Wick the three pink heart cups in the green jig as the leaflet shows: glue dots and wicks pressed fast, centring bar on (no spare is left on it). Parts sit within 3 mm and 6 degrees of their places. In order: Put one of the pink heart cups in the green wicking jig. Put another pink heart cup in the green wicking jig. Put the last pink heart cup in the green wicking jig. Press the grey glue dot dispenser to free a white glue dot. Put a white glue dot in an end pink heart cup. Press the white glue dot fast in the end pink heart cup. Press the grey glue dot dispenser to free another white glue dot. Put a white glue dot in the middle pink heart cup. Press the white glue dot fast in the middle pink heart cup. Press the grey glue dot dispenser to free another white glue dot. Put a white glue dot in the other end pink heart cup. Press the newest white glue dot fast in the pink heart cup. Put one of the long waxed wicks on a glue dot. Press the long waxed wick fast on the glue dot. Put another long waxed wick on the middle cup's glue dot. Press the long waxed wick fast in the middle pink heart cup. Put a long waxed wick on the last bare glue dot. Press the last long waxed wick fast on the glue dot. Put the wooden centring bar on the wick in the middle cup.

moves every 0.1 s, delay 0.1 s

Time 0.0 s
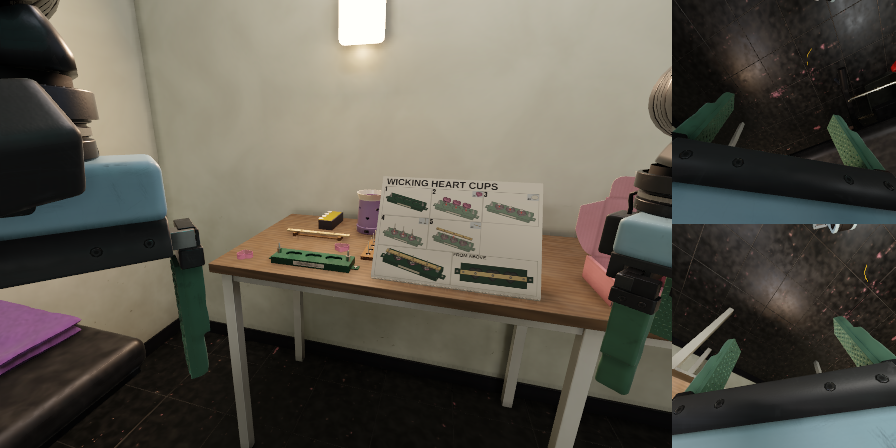C517 R567549310500600500415500447110e629508268 L464538286501600499415500447110e412507235 E468517

hold
R500497500 L500497500e500503504
R500491499e503497504 L501490499e500506509
R500483499e504493506 L501482499e501504511
R501477500e503487505 L501477500e504498510
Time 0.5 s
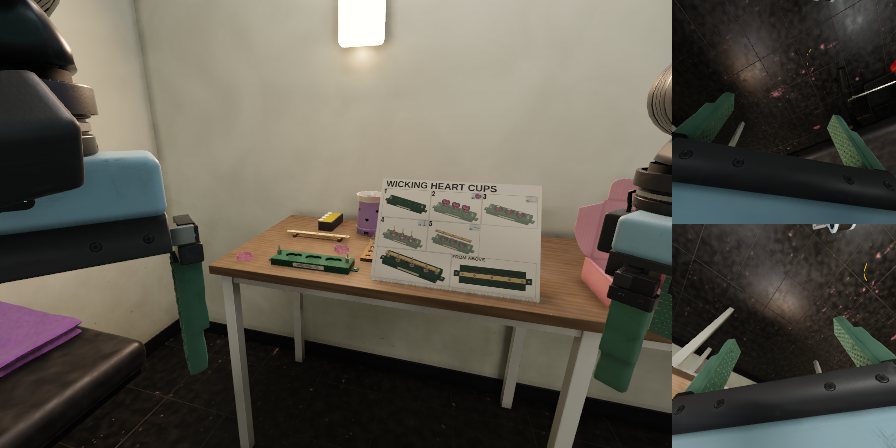C517 R566549311500600501416500446110e629509270 L464537286500600499415500447110e412512239 E468517

R500474500e501483503 L500475500e505492507
R500478500500500500500e501484503 L500478500e504488503
R500482500e502484502 L500481500e502484500
R500481501e501483502 L500481500e502481498
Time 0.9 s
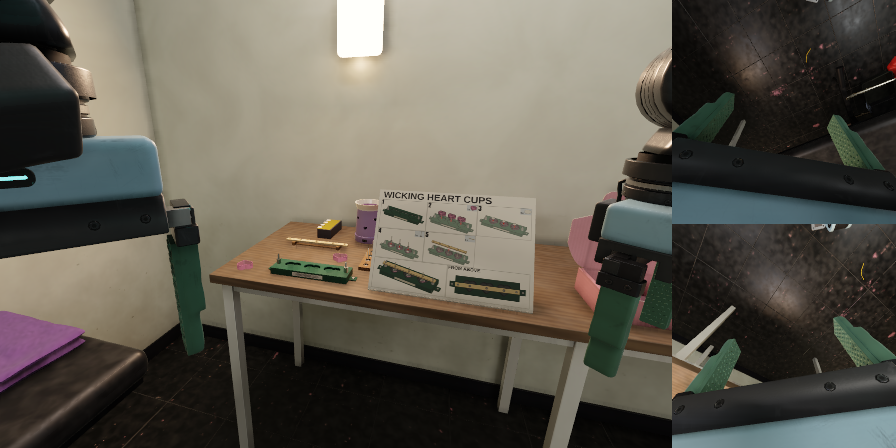C517 R565548313500600501416500447110e629511273 L463535288501600499415500447110e413516242 E468517

R499481501e500484503 L499482500e502481497
R499486500e501487504 L499487501e500484498
Re502492505 Le499490499
hold
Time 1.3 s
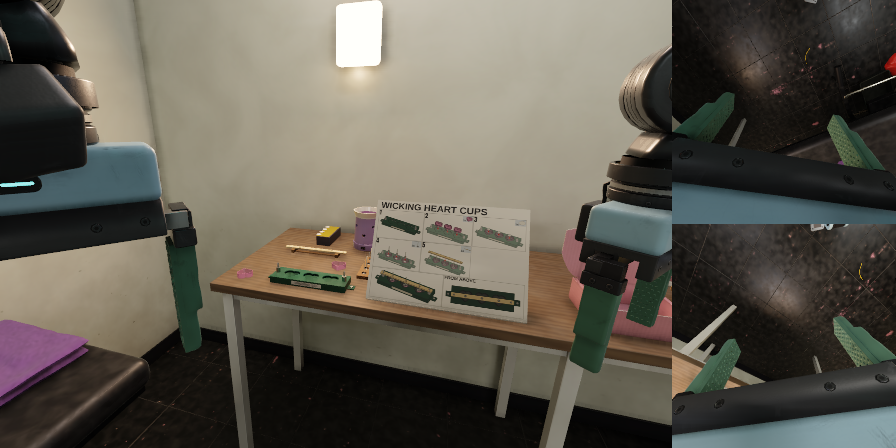C517 R564549315500600501415500447110e628513277 L461538290500600499415500447110e412517243 E468517

hold
L500499500
hold
hold
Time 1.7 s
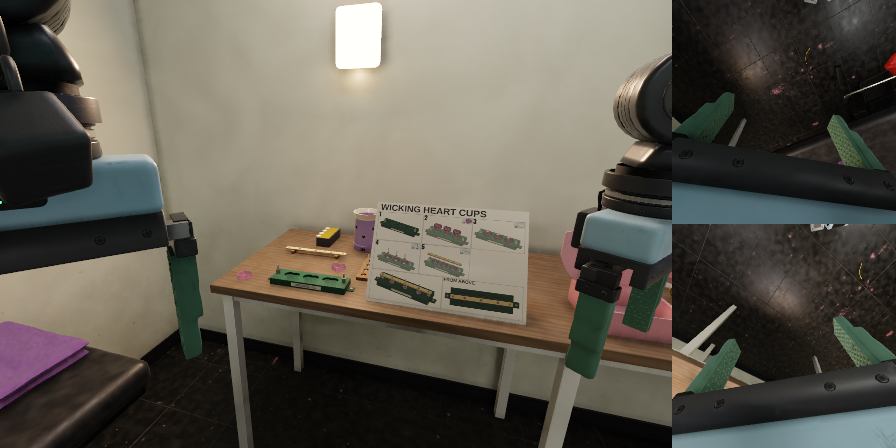C517 R564550315500600501415500447110e628513277 L461538291501600499415500447110e412517243 E468517

B503500498
B508500495
B514499491
R499500502 B521499487
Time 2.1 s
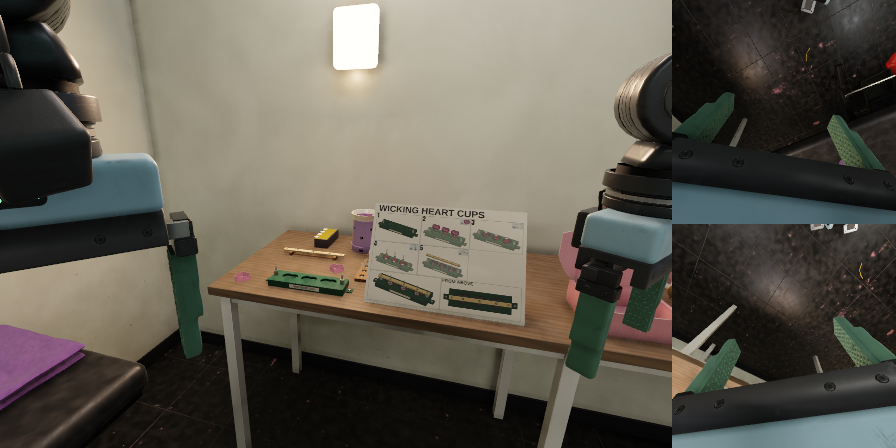C517 R564550315500600501415500447110e628513277 L461538291500600499415500447110e412517244 E468517

B527498483
B533498478
B538498475
B543497472
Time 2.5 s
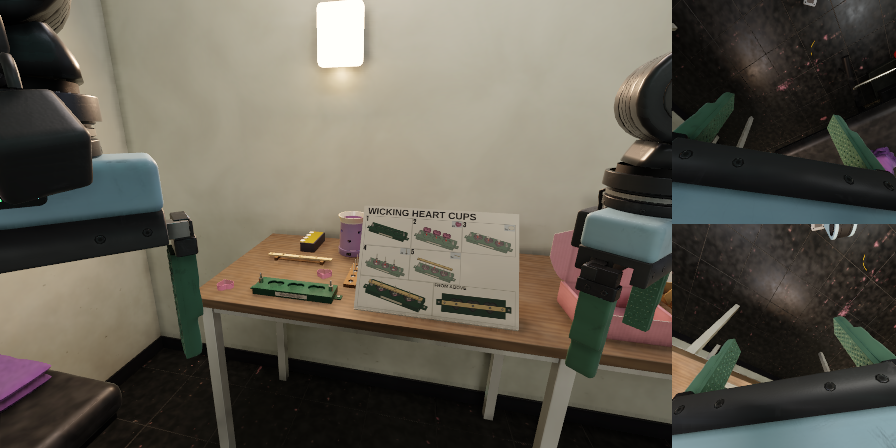C517 R564550315500600501416500447110e628513277 L461538291500600499415500447110e412517243 E468517

B548496469
B552496466
B556496464
B560495461
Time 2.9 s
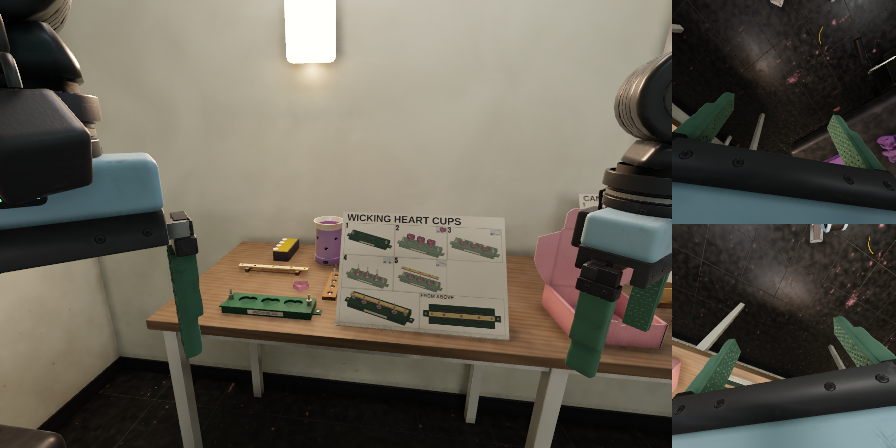C517 R564550315500600501416500447110e628513276 L461538291500600499415500447110e413517239 E468517

B563495459
B566495457
B569494456
B571494454
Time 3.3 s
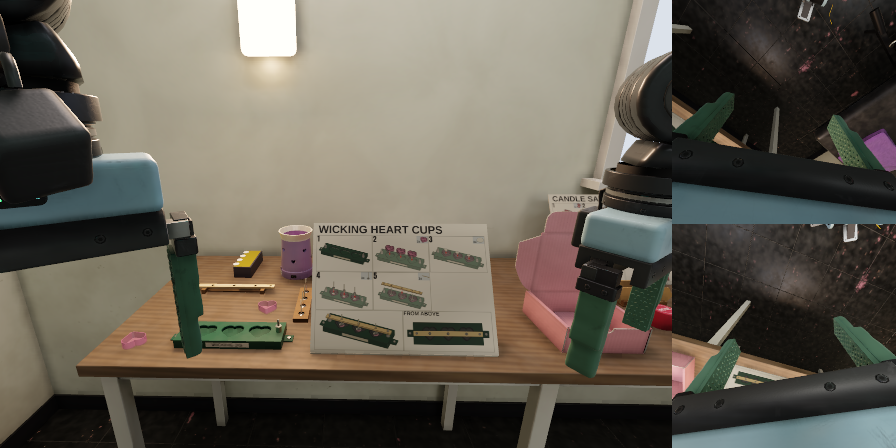C517 R564549315500600501415500447110e628513277 L461538291500600499415500447110e412517243 E468517

B571494453
B572494453
B572494454
B571494454
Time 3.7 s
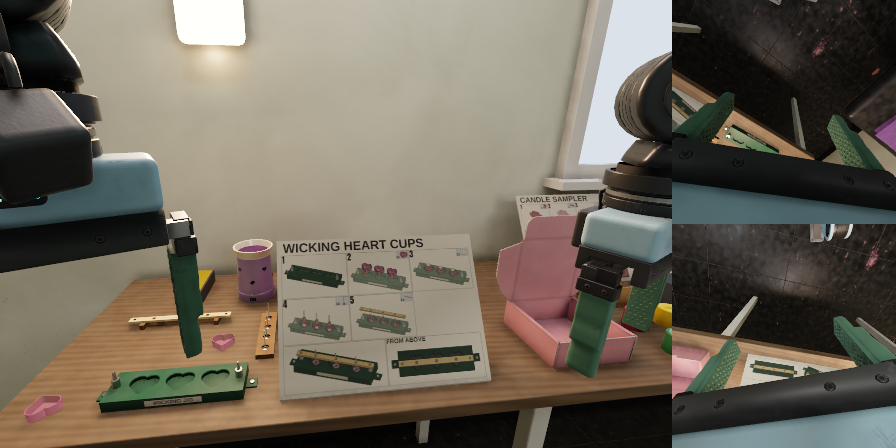C517 R564550315500600501415500447110e628513277 L461538291500600499415500447110e412517243 E468517

B570493454
B569494455
B567494457
B564495458
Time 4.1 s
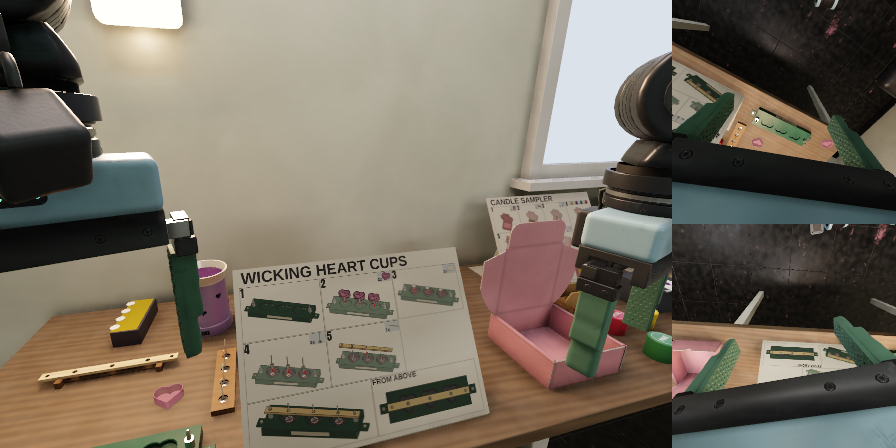C517 R564550315500600501416500447110e628513277 L461538290500600499415500447110e412517243 E468517

B561495460
B558496462
B554496465
B550496468
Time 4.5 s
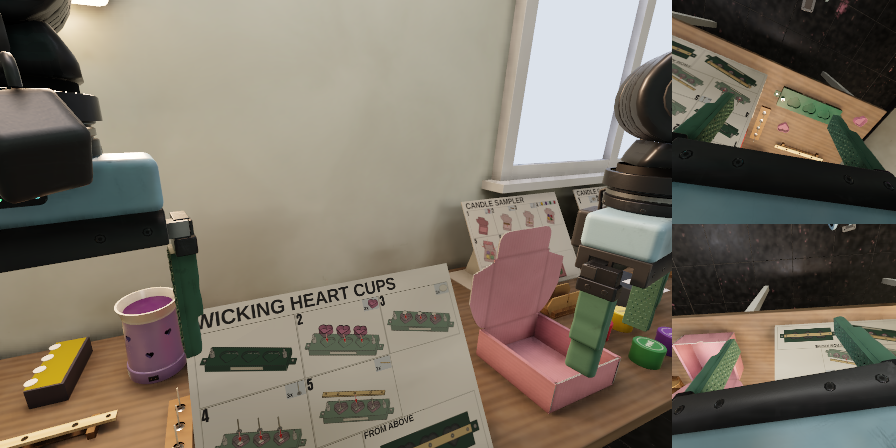C517 R564550315500600501415500447110e628513277 L461538290501600499415500447110e412517243 E468517

B545497471
B539498474
B534498478
B529498482
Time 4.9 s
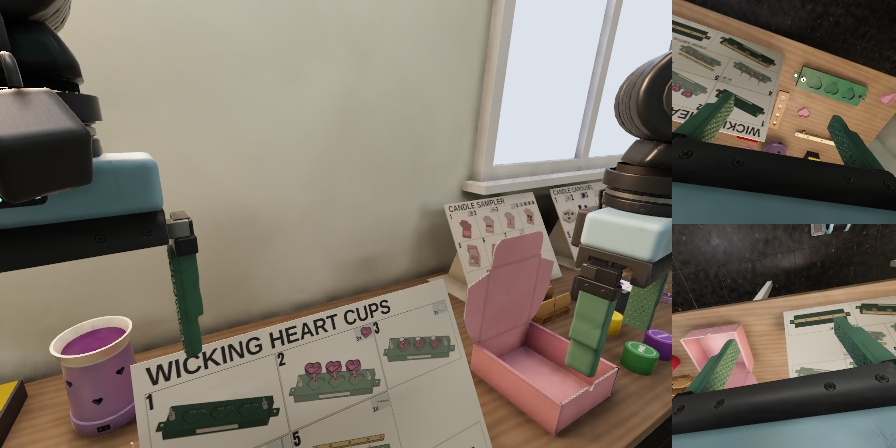C517 R564550315500600501416500447110e628513277 L461538290501600499415500447110e412517243 E468517

B523499486
B517499489
B510499493
B504500497
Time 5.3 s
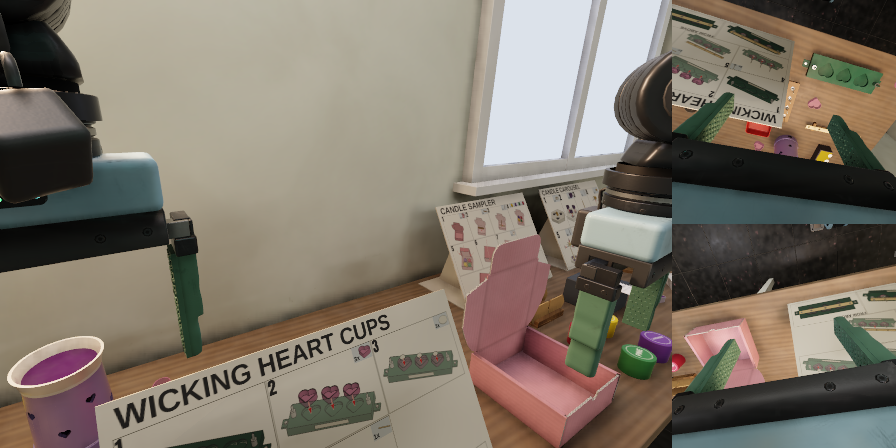C517 R564550315500600501415500447110e628513276 L461538290501600499415500447110e412517243 E468517

hold
hold
hold
hold
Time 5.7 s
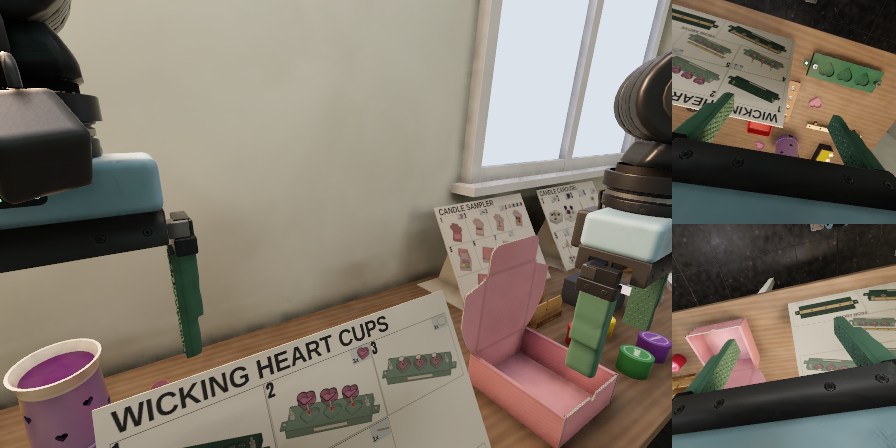C517 R564550315500600501416500447110e628513277 L461538291500600499415500447110e412517243 E468517

E501501
E515510
E543528
E577550
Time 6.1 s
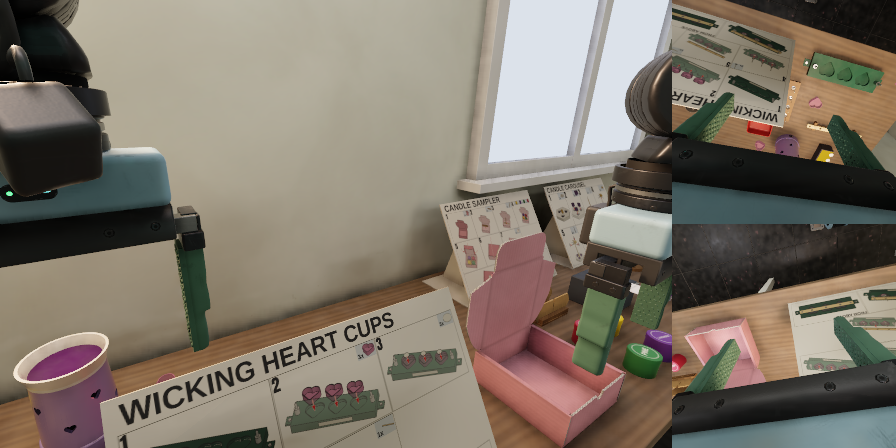C520 R569549311500600501412500452110e631512269 L465537293500600499412500453110e413516249 E472519

E606569
E624580
E625580
E610571
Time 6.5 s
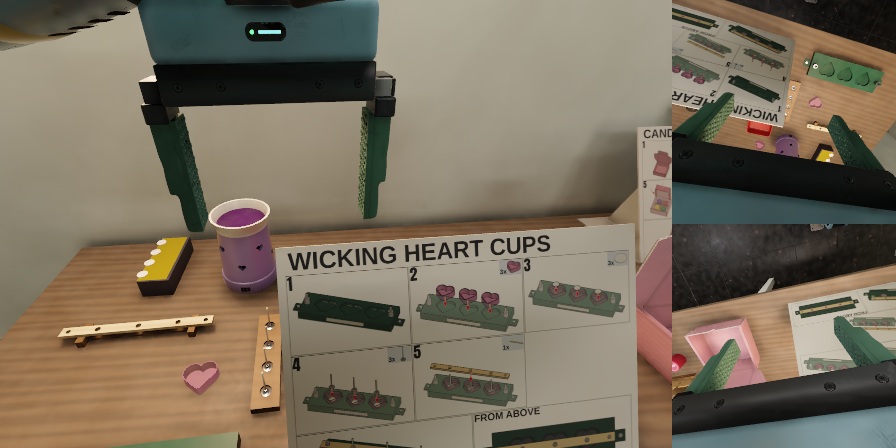C538 R601542270500600501400500499110e635505204 L500530303500600499400500500110e433509288 E500538

E580552
hold
hold
hold
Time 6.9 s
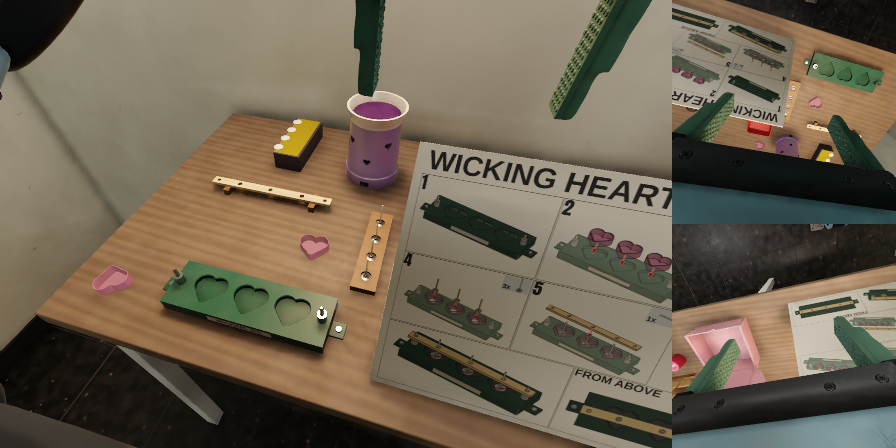C548 R608538244500600500403500525110e624502171 L520526302500600499403500526110e451506306 E515548

hold
hold
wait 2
L495500507501501500486e492497500
L488502516501503500473e482493500
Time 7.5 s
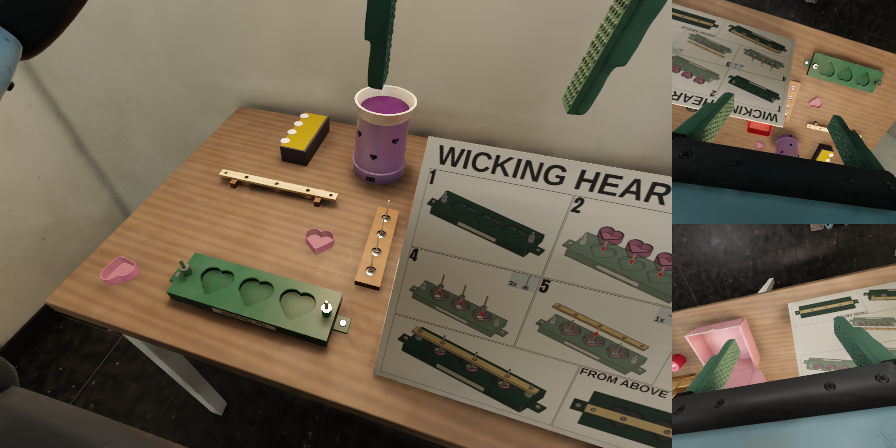C548 R608538243500600500404500526110e623501170 L520526303500600500404500528108e451505306 E516548

L478507528501506500500e470492501
L470514538500508500475e463495502
L467524541500511500500e462504505
L469534539500513500486e465512507
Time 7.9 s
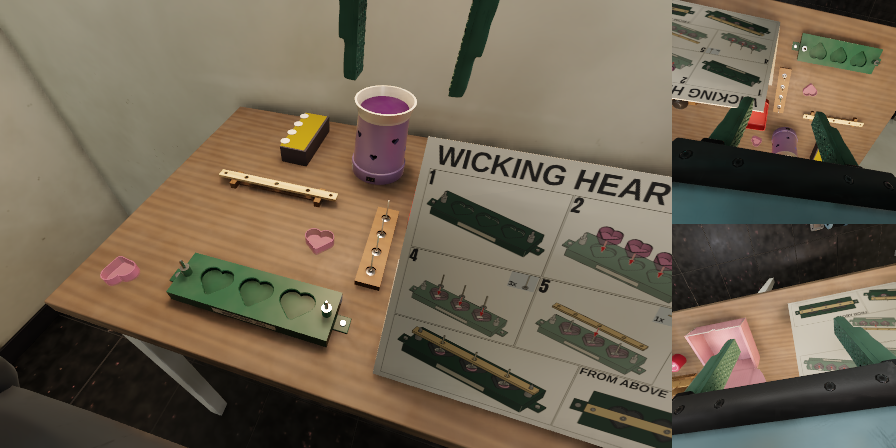C548 R608538243500600500404500526110e623502169 L508533317500600500408500539069e437504307 E516548

L474544533500514500500e470520509
L479550527500515500486
L483554522500516500500
L486557518500516501486
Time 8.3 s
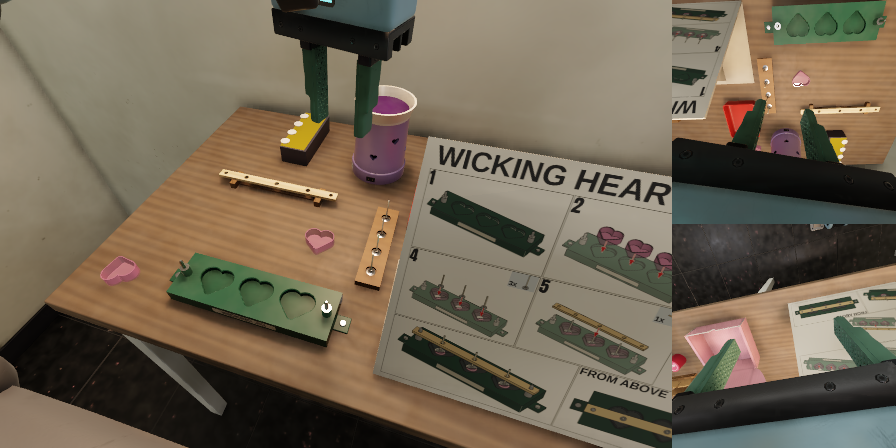C548 R608538243500600501404500526110e623502169 L498554330500600500419500559042e425515312 E516548

L490559514501516500500e487531507
L493560510501515500486e488529505
L494560507500514500500e492530505
Re500499500 L496560506500513500500e495529504
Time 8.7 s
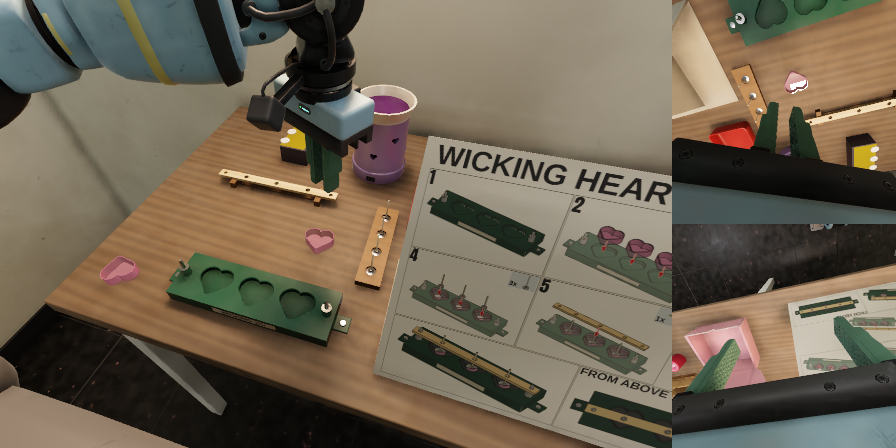C548 R608538243500600501404500526110e623502169 L495577334500600500433500575014e421526314 E516548

L497557504500511500500
L498551502500509500500
L499538501500506500500
L500524501501503500500
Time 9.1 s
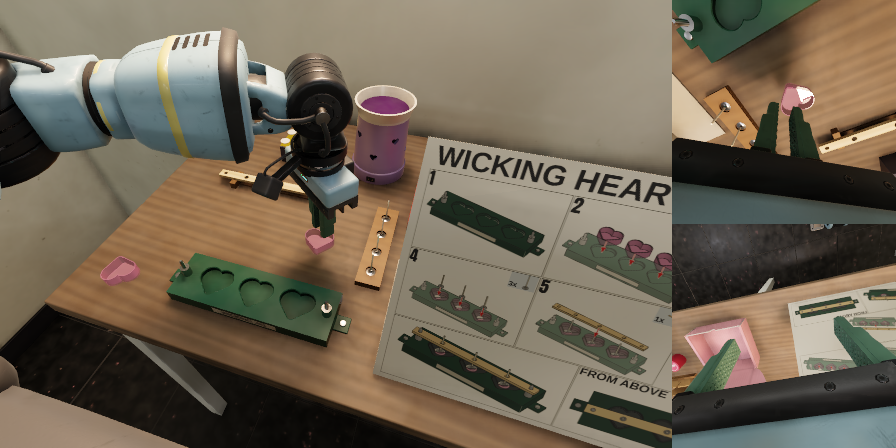C548 R608538243500600500404500526110e623501169 L493603336500600499447500584014e420540315 E516548

L500511500
hold
hold
hold
L500504500
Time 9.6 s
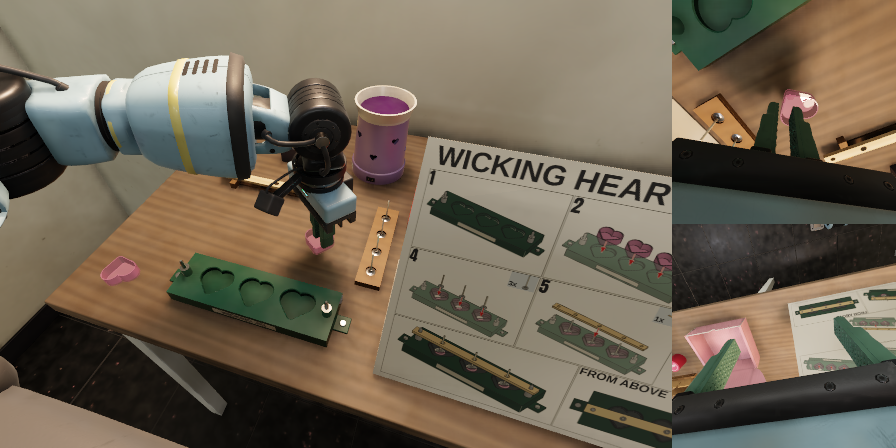C548 R608538243500600500404500526110e623501169 L493606336500600500447500585014e420542315 E516548

L500509499
L500511499499499500500
L500510500
L500508500500500500500
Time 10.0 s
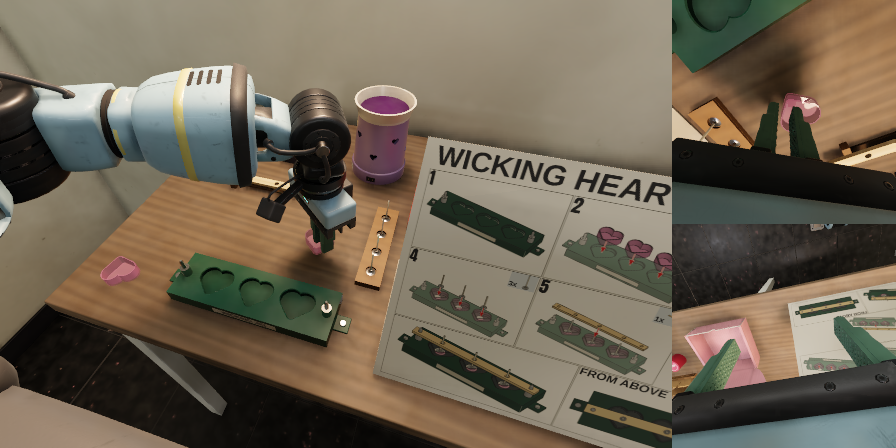C548 R608538243500600500404500526110e623501169 L493610335500600500446500584014e420544315 E516548

hold
hold
L500500500500500500486
hold
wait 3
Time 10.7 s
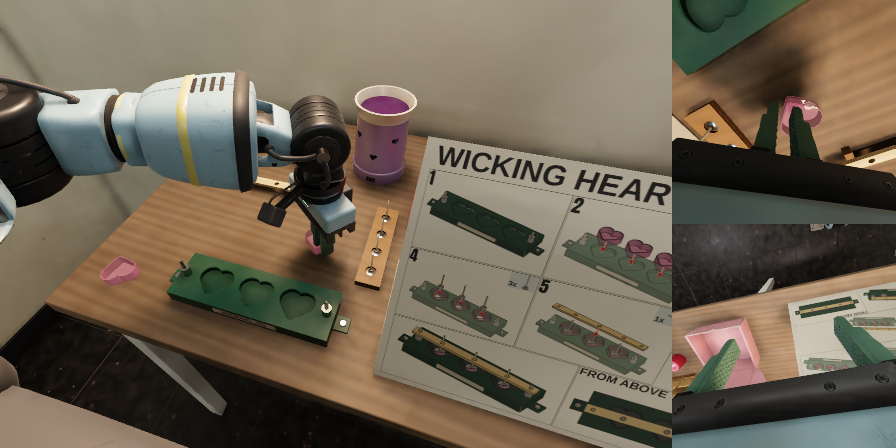C548 R608538243500600500404500526110e623501169 L493611335500600500447500585014e420544315 E516548

hold
hold
hold
L500491500
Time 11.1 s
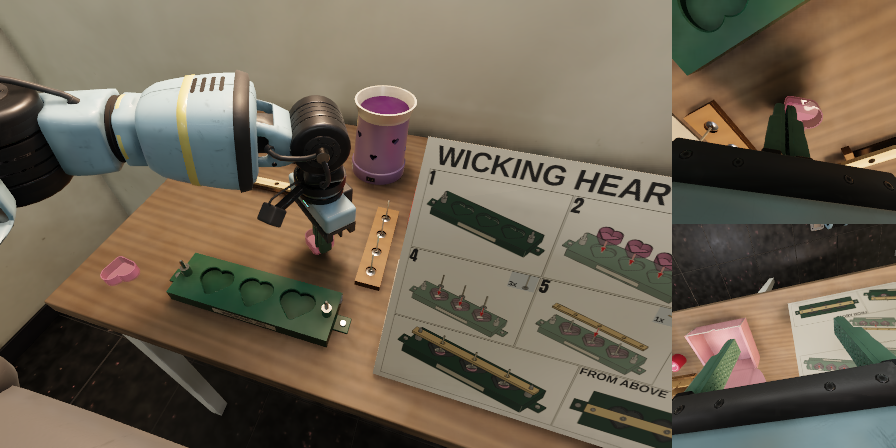C548 R608538243500600500404500526110e623501169 L493611335500600500447500585001e420544315 E516548

L498480498
L490470489500502500500
L481467478500503500500e475480494
L470476466500503500500
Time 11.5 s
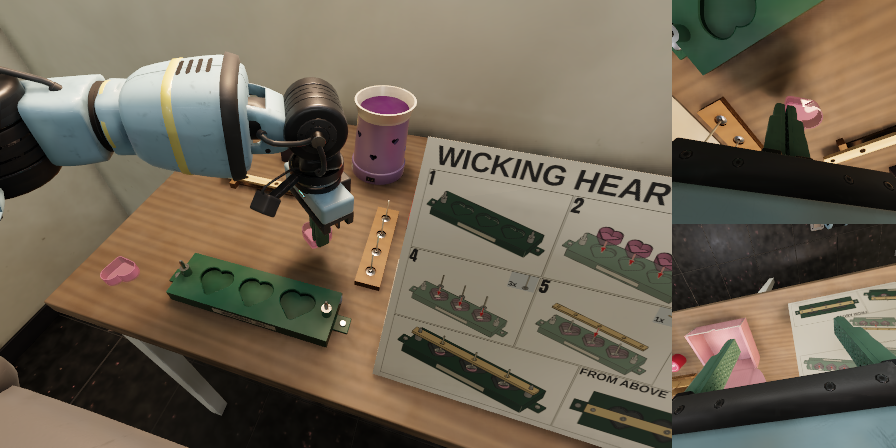C548 R608538243500600500404500526110e623502169 L490601332500600500448500586001e414538314 E516548

L462489457500504500500
L461501456499504500500
L466509461499504501500
L477514473
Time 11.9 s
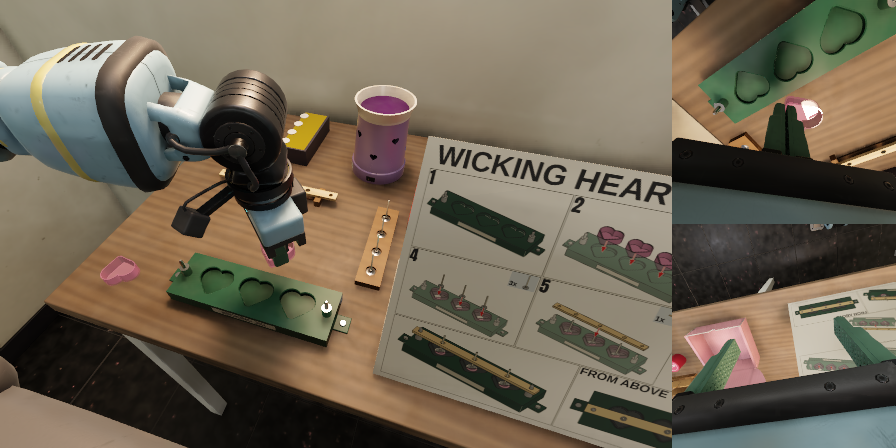C548 R608538243500600501404500526110e623501169 L475597314500600501453500588001e397538307 E516548

L488515486499501500500
L496511495e497502498
L499506499
hold
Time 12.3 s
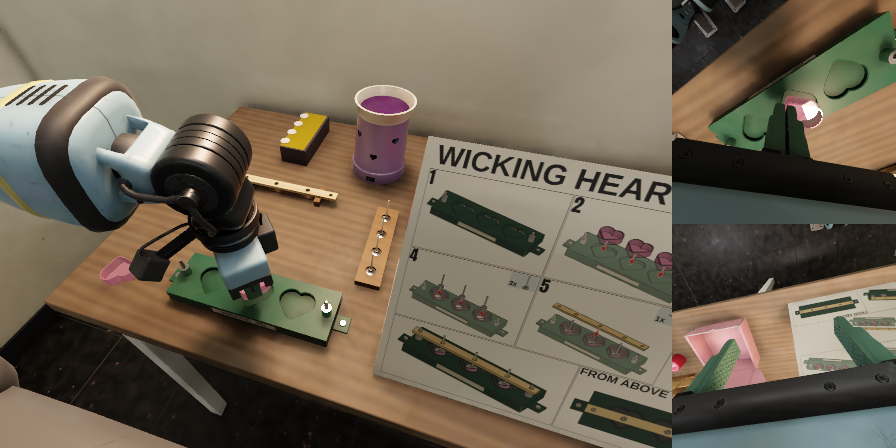C548 R608537242500600500404500526110e623501169 L470602309500600500455500589001e394539306 E516548

hold
hold
L500502500500501500500
L500505499500502500500
L500506499500502500500
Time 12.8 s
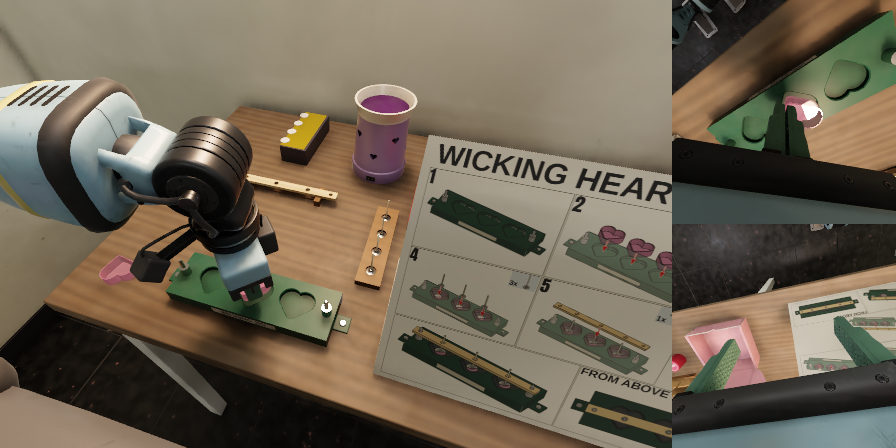C548 R608537242500600500404500526110e623501169 L470602309500600500456500590001e394539306 E516548

L500506500
L500505500
L500505500
L500505500
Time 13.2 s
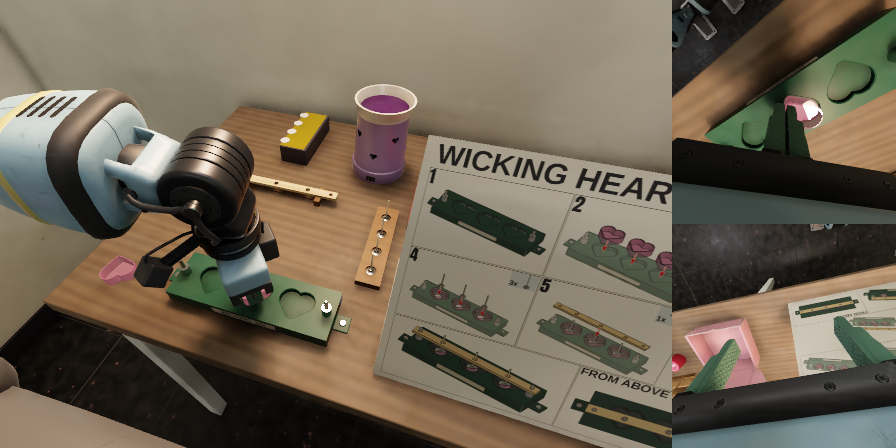C548 R608537242500600500404500526110e623501169 L470605308500600500457500590001e394541306 E516548

L500505500
L500503500
hold
L500501500
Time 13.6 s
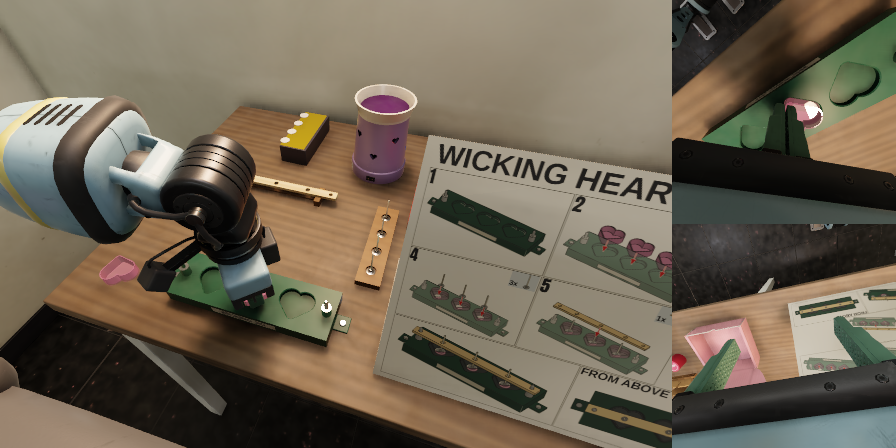C548 R608537242500600500404500526110e623501169 L470606308500600500457500590001e394541306 E516548

hold
hold
L500501500500500500513
hold
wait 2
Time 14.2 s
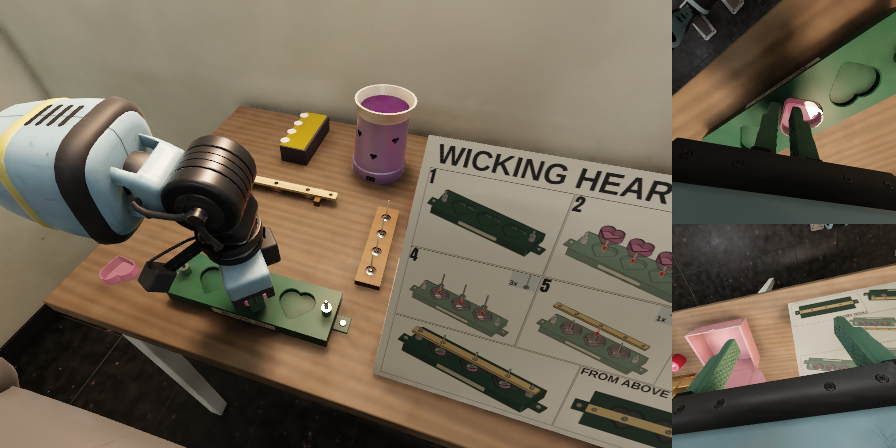C548 R608537242500600500404500526110e623501169 L470607308500600500457500590014e394541306 E516548

L500497500
L500489500
L494483499500499500500
L479482498500496500500
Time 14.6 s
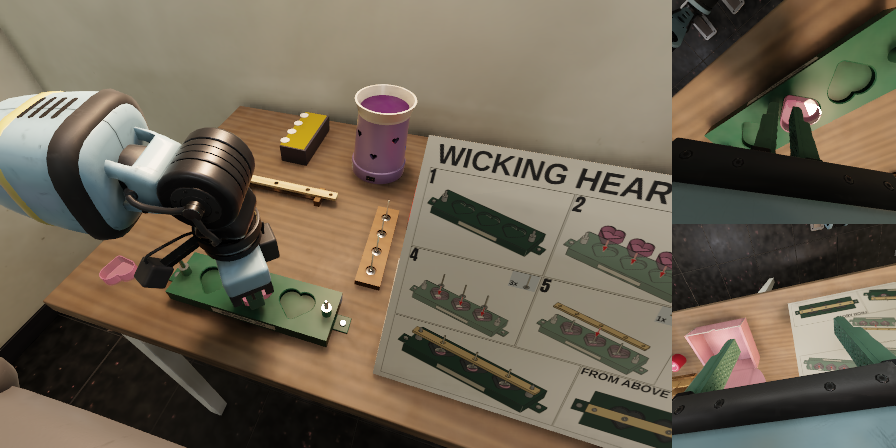C548 R608537242500600500404500526110e623501169 L469602308500600500456500590014e392540305 E516548

L462486498500491500500
L447491500500486500500e451497462
L439495504500482500500e449499453
L436498510500480500500
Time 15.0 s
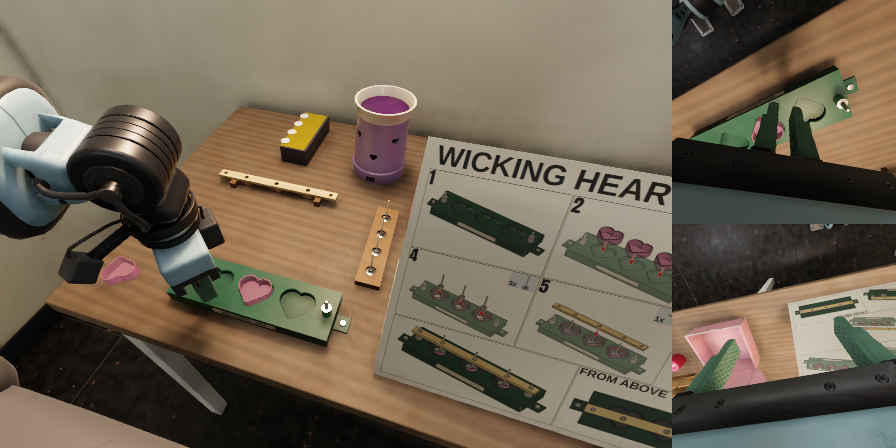C548 R608538243500600501404500526110e623502169 L452599308500600500442500582014e379539295 E516548

L438501515499479500500
L441502522500479501500
L443505528500480501500
L448509531500483500500
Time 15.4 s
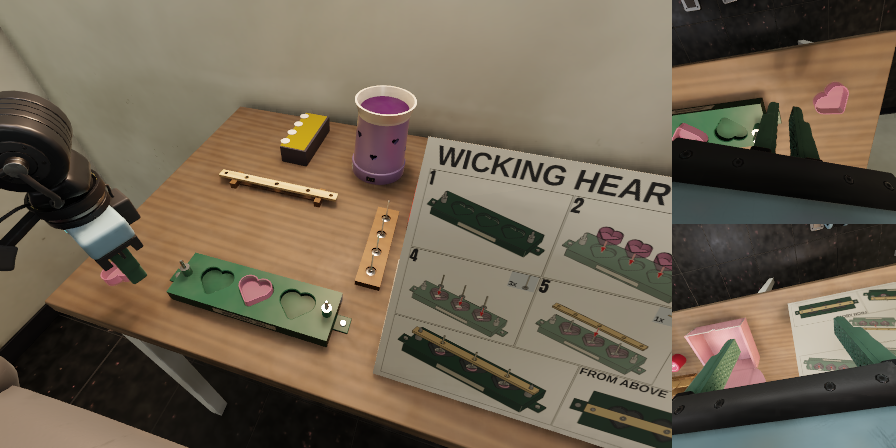C548 R608538243500600501404500526110e623502170 L421599318500600500418500557014e360541271 E516548

L459512528500487500500
L475514519500492501500
L489512510501496501500
L497507504
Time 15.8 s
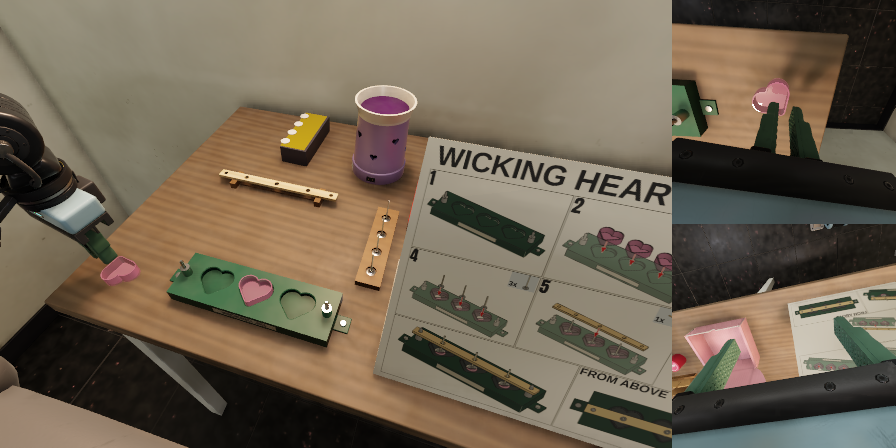C548 R608538243500600500404500526110e623501169 L409605326500600500411500545014e359542268 E516548

hold
L501500500500500500500
hold
L500501500
L500505499
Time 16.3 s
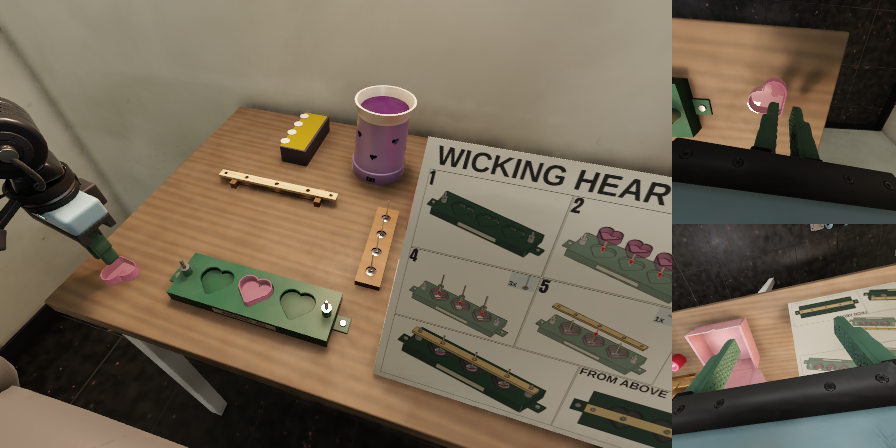C548 R608538243500600500404500526110e623501169 L409605326500600500410500544014e359543268 E516548

L500509498
L500511498
L500509499
L500505500
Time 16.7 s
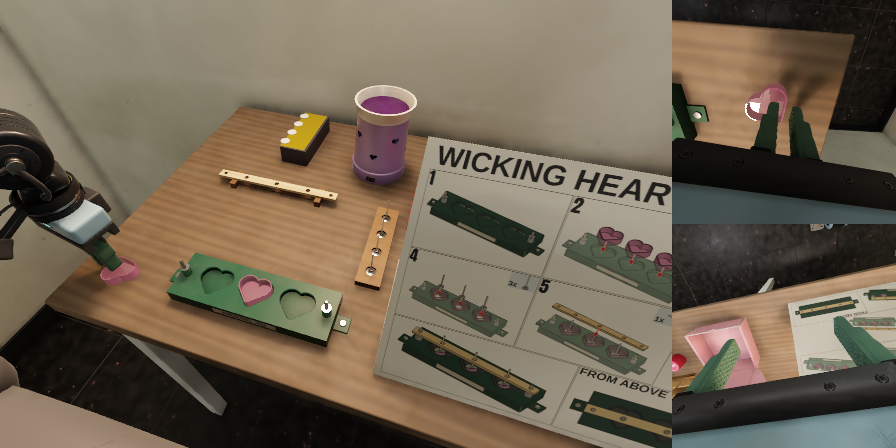C548 R608538243500600500404500526110e623501169 L409610325500600500410500544014e359543268 E516548

L500503501
hold
L500500500
L500500500500500500486
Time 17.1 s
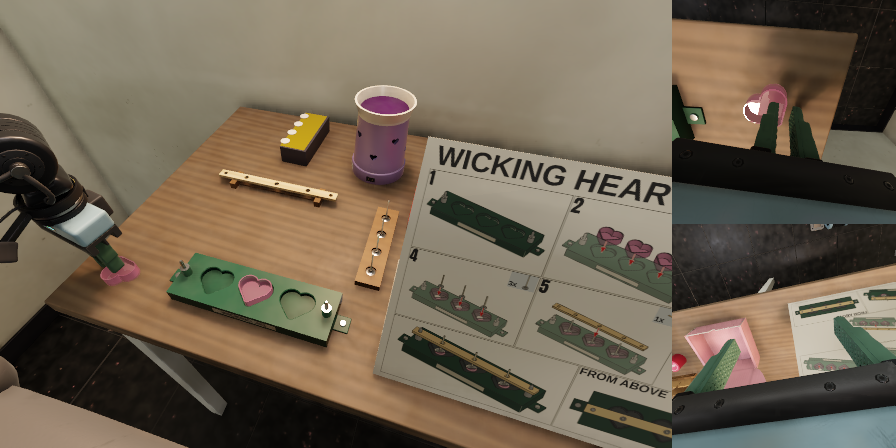C548 R608538243500600500404500526110e623501169 L409610326500600500410500544014e359543268 E516548

hold
L500500500
hold
hold
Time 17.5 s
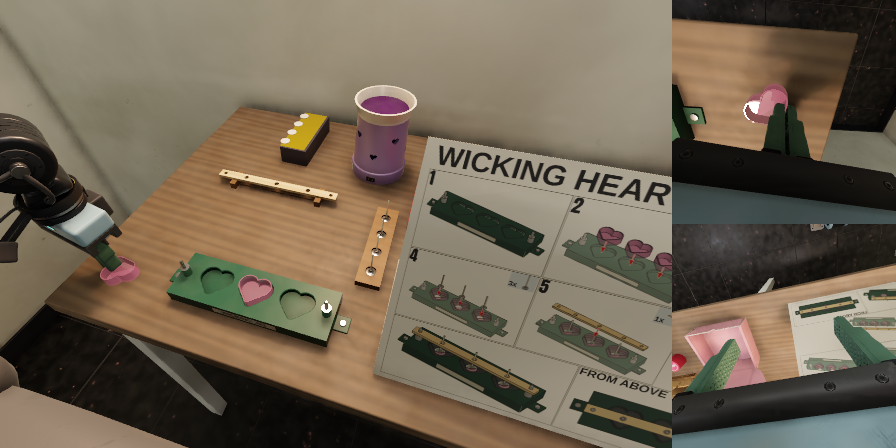C548 R608538243500600500404500526110e623501169 L409610326500600500410500544001e359543268 E516548

hold
L501491500500499500500
L504482499500494500500
L515475496500480500500
L526472493499466500500
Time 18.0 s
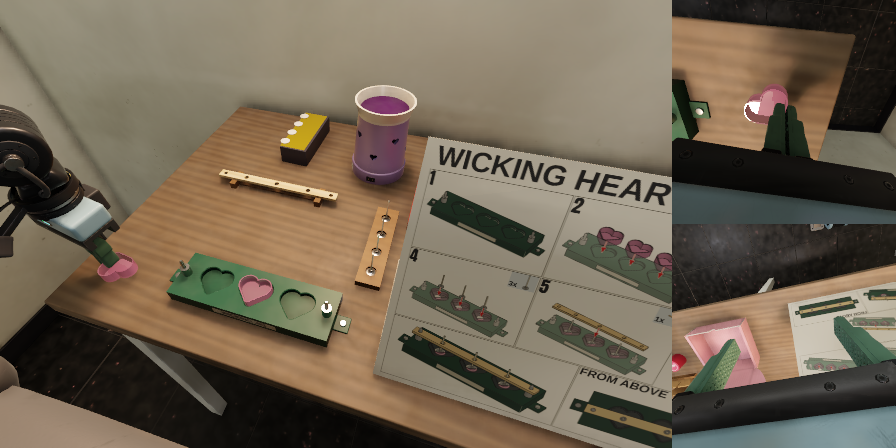C548 R608538243500600500404500526110e623501169 L410606326500600500409500541001e359543268 E516548

Re500500501 L530475492499459500500e507493515
L530479492500456499500e508492515
L528484492500456499500e509494515
L528488492499456499500e510495517
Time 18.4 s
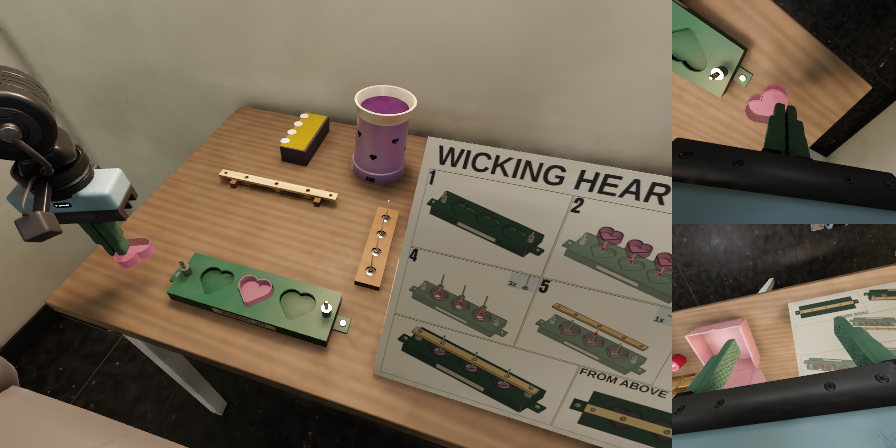C548 R608538243500600500404500526110e623502170 L423595322500600500403500476001e363540276 E516548

L529491492500455500500e512495519
L529494492500455500500e513496519
L529497492500455499500e514496519
L529498492500456499500e515495519
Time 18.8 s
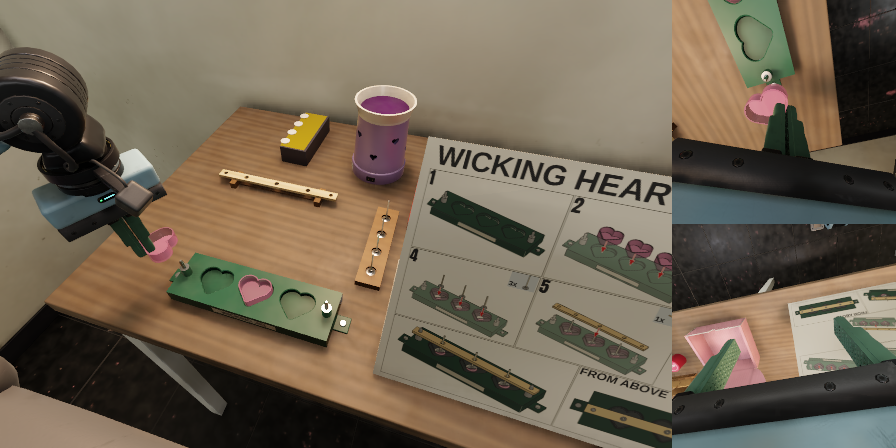C548 R608538243500600500404500526110e623501170 L434591319499600500433500426001e367538282 E516548

L531500491500456499500e517495520
L532502491500455499500e520496522
L529509492499457499500e521499520
L525519493500460499500
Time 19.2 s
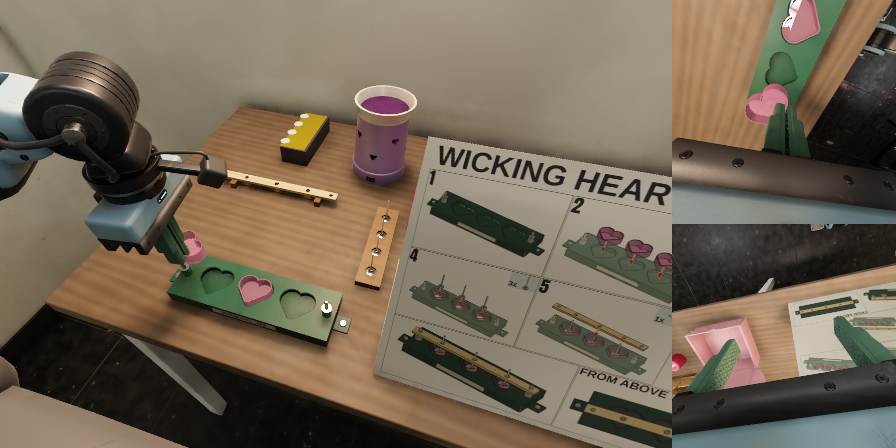C548 R608538243500600500404500526110e623501169 L449591315500600500502500400001e377536293 E516548

L516523495500467499500
L506521498500478500500
L500515501500488500500
L499508501
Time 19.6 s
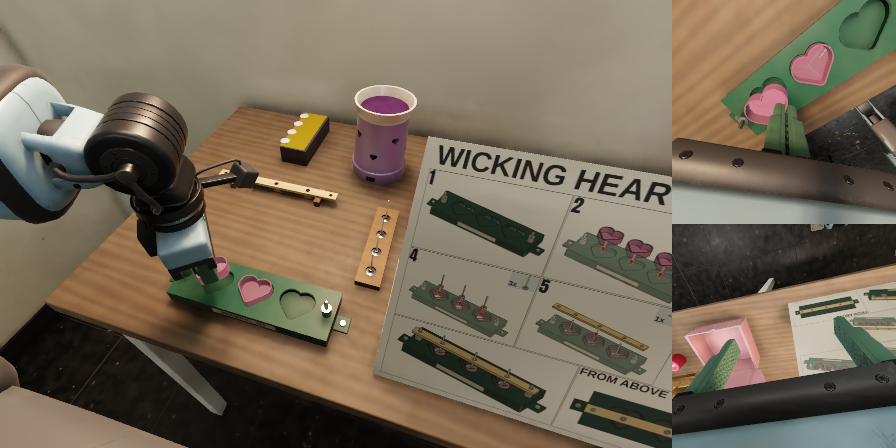C548 R608538243500600500404500526110e623501169 L455601313499600500544500410001e380539296 E516548

L500503500
hold
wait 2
L500501500
L500504500500499500500
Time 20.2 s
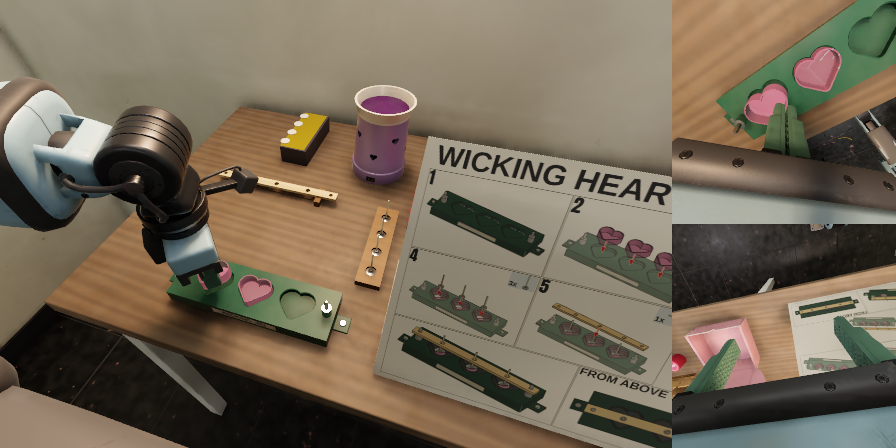C548 R608538243500600500404500526110e623502169 L455602313500600500545500411001e380540296 E516548

L500506500
L500506500
L499505500
L499505500
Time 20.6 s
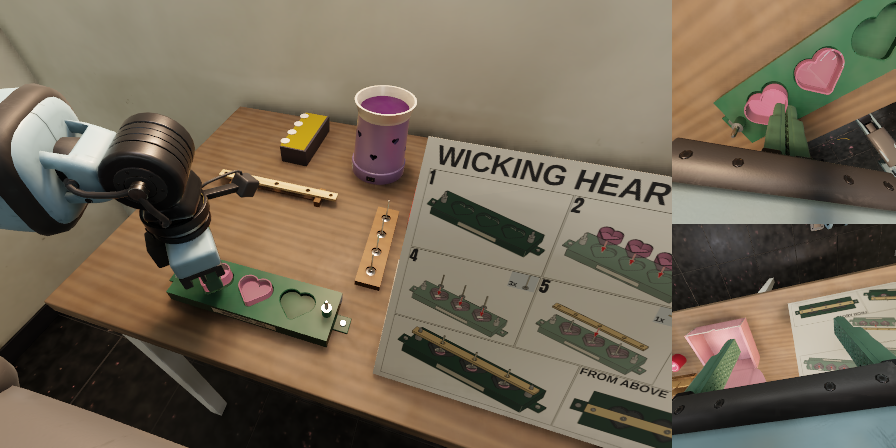C548 R608538243500600500404500526110e623502169 L455604313500600500546500411001e380540297 E516548

L500505500
L501505500
L500504500
L500503500
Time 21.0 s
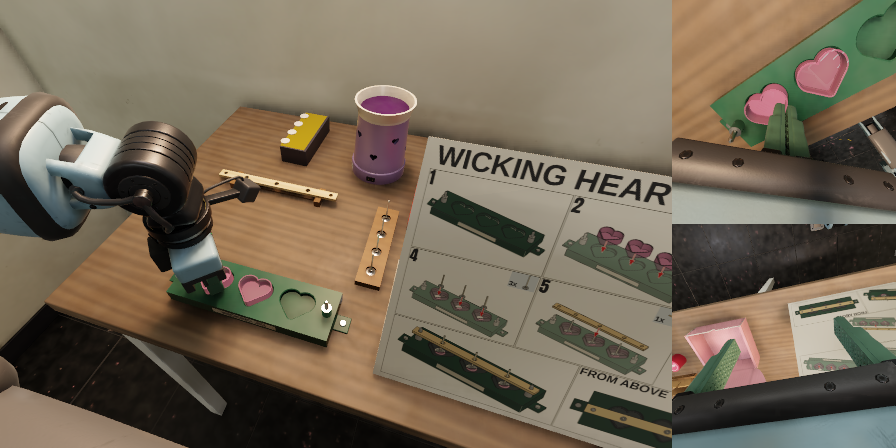C548 R608538243500600500404500526110e623502169 L455607313500600500546500411001e380542297 E516548

hold
hold
L500501500500500500513
hold
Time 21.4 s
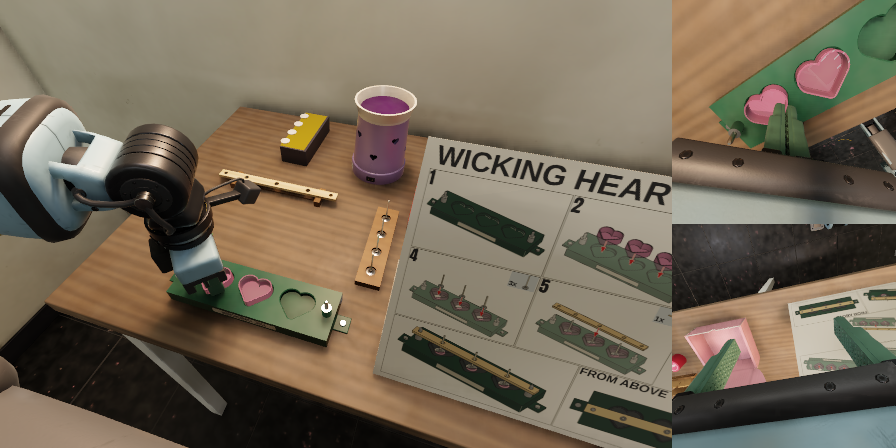C548 R608538243500600500404500526110e623502170 L455607313499600500546500411009e381542297 E516548

hold
hold
hold
L500495500
L500488500
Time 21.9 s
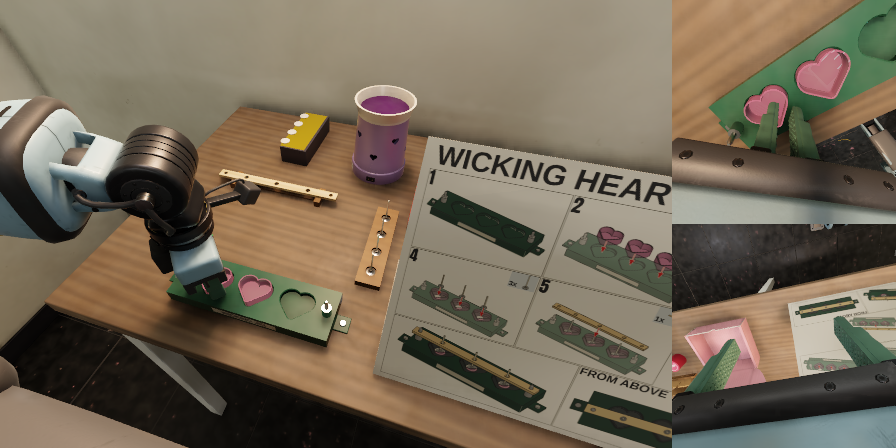C548 R608538243500600500404500526110e623502169 L455606313500600500546500411014e380541297 E516548

L502477500500505500500e500488500
L506466501500511500500e505483503
L516467504499517502500
L526476507498521506500
